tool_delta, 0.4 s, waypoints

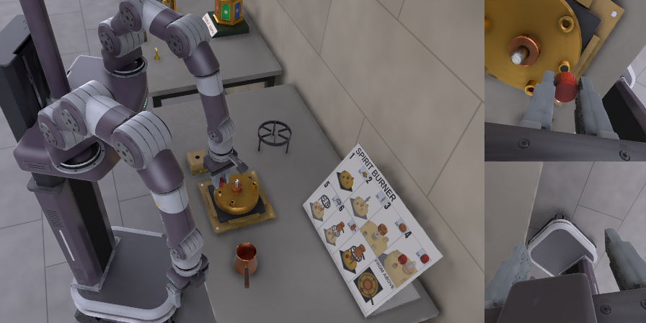R -87 1084 532, 0 100 0, -66 0 -75, 86. L -19 1091 901, 0 100 0, -80 0 -60, 26. Base. Camera 1222, 3 74 67, 100 -5 0

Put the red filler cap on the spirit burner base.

R500500500500500500500 L498499533500500499474 B500500500
